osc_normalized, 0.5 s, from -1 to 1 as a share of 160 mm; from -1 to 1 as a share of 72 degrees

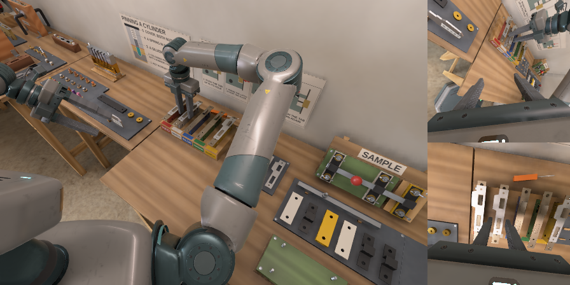R 631 -191 931, 0 0 -100, -64 -77 0, 37. L 484 70 1043, 1 -70 -71, 0 -71 70, 88. Base. Camera -21 -252 1537, 62 -5 -78, -9 -100 -1

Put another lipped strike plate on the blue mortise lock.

[-0.130, -0.124, 0.181, 0.000, 0.000, 0.000, 0.42, 0.000, 0.000, 0.000, 0.000, 0.000, 0.000, -0.37, 0.000, 0.000, 0.000]
